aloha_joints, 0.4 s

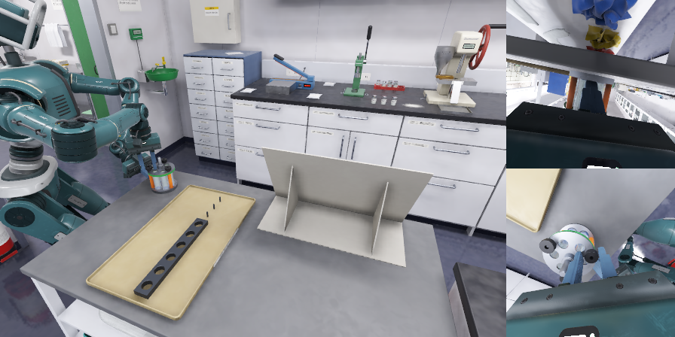R joints 83 59 -92 124 -97 86 -27, 367 -218 100, 0 0 -100, -100 -4 0, 29. L joints 82 -3 -133 103 -19 -54 -59, 376 -175 25, 53 -75 -39, 82 57 1, 0. Torso joints 378. Base. Camera 388 -1202 592, 33 81 -49, 92 -38 -2
[1.431, -0.059, -2.318, 1.793, -0.325, -0.946, -1.026, 0.00, 1.454, 1.022, -1.603, 2.167, -1.699, 1.496, -0.465, 0.26, 0.378, 0.000, 0.000, 0.000]

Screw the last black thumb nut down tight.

[1.427, -0.067, -2.328, 1.779, -0.297, -0.923, -1.029, 0.00, 1.462, 1.024, -1.610, 2.162, -1.690, 1.491, -1.316, 0.26, 0.377, 0.000, 0.000, 0.000]
